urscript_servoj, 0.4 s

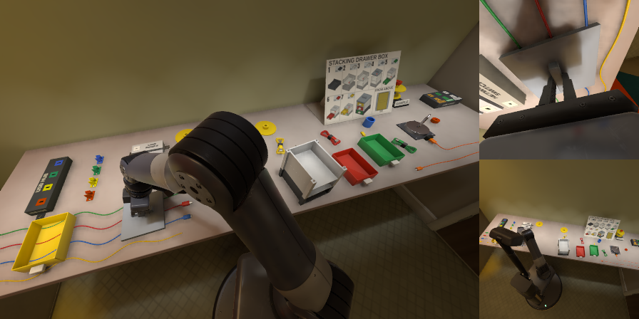R joints -64 42 79 21 48 -62, 244 515 31, -14 31 -94, -92 -40 0, 16. Torso joints 392. Base. Camera 17 162 613, 64 6 -77, 9 -100 0
servoj([-1.1194, 0.7288, 1.3787, 0.3648, 0.8366, -1.0824])
rq_move(218)
set_torso([0.392])
set_base([0.000, 0.000, 0.0000])

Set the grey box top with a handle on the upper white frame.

servoj([-1.1186, 0.6971, 1.3619, 0.3502, 0.8821, -1.0607])
rq_move(255)
